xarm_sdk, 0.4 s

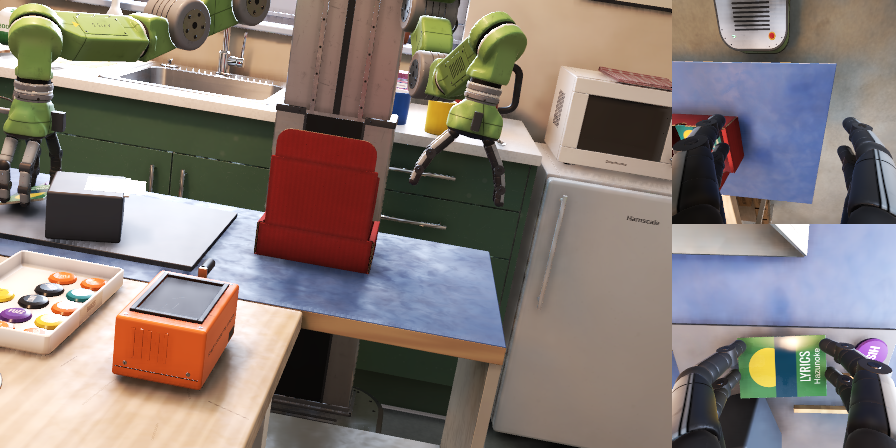R 529 -432 37, 0 0 -100, -100 -6 0, 82, tips 19 -50 149, 18 48 147, -18 56 147, -18 -60 146. L 401 270 130, 7 -8 -99, 2 100 -8, 126, tips 18 74 147, 18 -74 147, -18 -74 147, -18 74 146. Base. Camera 1787 180 452, -95 -7 -29, -12 98 14
right.set_servo_cartesian([528.5, -432.4, 37.3, -179.7, -0.1, -86.7])
right.set_gripper_position(553)
right.move_thumb(18.5, -50.4, 148.6)
right.move_index(18.4, 47.7, 147.5)
right.move_middle(-18.4, 55.5, 147.0)
right.move_ring(-18.4, -59.6, 146.5)
left.set_servo_cartesian([400.7, 269.7, 129.9, -175.2, 4.1, 179.5])
left.set_gripper_position(850)
left.move_thumb(18.5, 73.7, 146.7)
left.move_index(18.4, -73.7, 146.6)
left.move_middle(-18.4, -73.9, 146.7)
left.move_ring(-18.4, 73.9, 146.4)
base.move(0.0, 0.0, 0.0)

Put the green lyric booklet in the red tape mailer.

right.set_servo_cartesian([522.2, -433.0, 46.9, -179.7, 0.0, -87.0])
right.set_gripper_position(455)
right.move_thumb(18.5, -43.9, 148.4)
right.move_index(18.4, 30.0, 146.6)
right.move_middle(-18.4, 29.1, 146.4)
right.move_ring(-18.4, -30.2, 146.5)
left.set_servo_cartesian([400.5, 269.9, 129.9, -175.2, 4.2, 179.5])
left.move_index(18.4, -73.6, 146.6)
left.move_middle(-18.4, -73.8, 146.7)
left.move_ring(-18.4, 73.8, 146.5)
